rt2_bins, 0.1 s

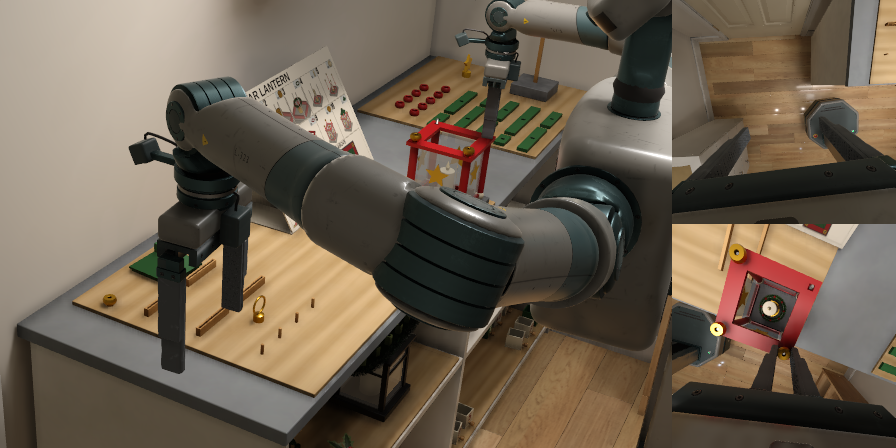R 394 -759 196, 0 0 -100, 14 -99 0, 23. L 426 476 392, 0 0 -100, 0 -100 0, 128. Base. Camera -44 1377 1068, 30 -83 -47, -92 -38 8

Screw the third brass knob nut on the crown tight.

0 128 128 128 128 128 128 219 128 128 128 128 128 128 0 128 128 128
